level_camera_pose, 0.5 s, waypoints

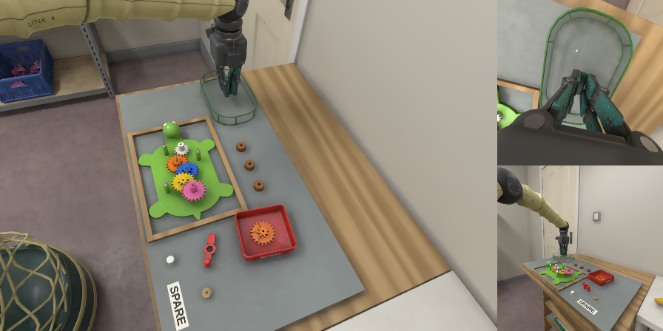R -24 525 651, 0 100 0, 93 0 37, 12. Camera 594, 5 81 58, 100 -6 0
R494631413500600500593500537012

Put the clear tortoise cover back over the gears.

R494622411501600500592499538000
